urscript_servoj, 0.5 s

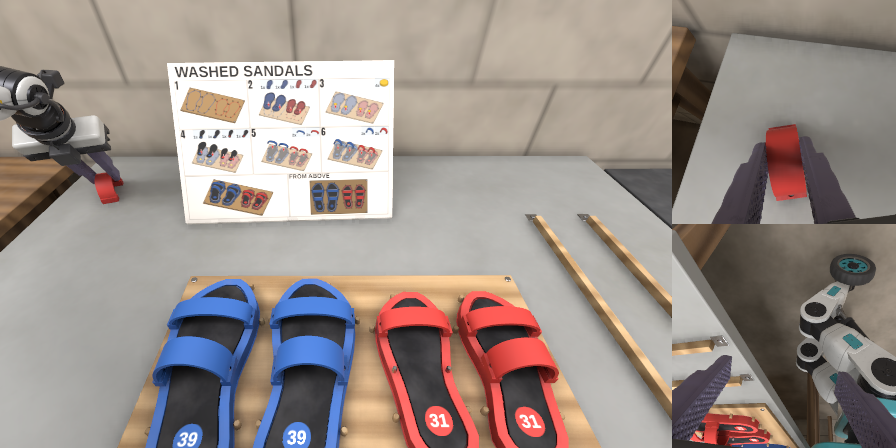R joints 70 114 -77 82 -47 102 -113, 210 -549 102, 7 61 -79, -99 11 0, 103. L joints 102 64 -115 52 -90 54 26, 596 672 48, 42 29 -86, 56 -83 0, 31. Torso joints 279. Base. Camera 151 22 436, 72 20 -66, 26 -96 0
servoj([1.2241, 1.9955, -1.3447, 1.4311, -0.8171, 1.7796, -1.9702]) # right
rq_move(49) # right
servoj([1.7795, 1.1083, -2.0061, 0.9105, -1.5689, 0.9439, 0.4493]) # left
rq_move(193) # left
set_torso([0.279])
set_base([0.000, 0.000, 0.0000])

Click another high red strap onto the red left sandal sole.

servoj([1.9023, 1.2063, -1.9931, 1.1201, -1.6424, 1.0460, 0.4729]) # left
rq_move(212) # left
set_base([0.000, 0.000, -0.0001])
